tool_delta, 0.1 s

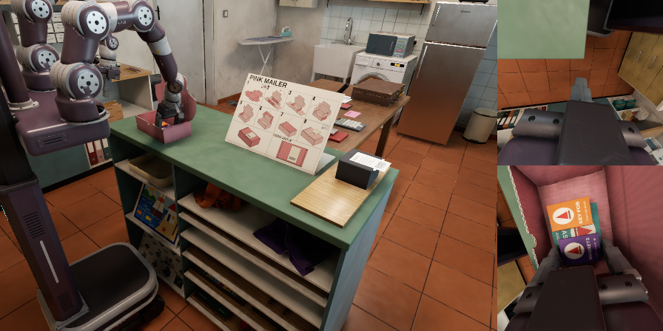R -330 513 1199, -28 93 25, 69 1 72, 82. L -625 420 1324, -17 97 -17, -68 -24 -70, 0. Base. Camera 551, 2 50 87, 100 -4 0

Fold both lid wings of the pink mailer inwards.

R502500495 L500502494 B500500500
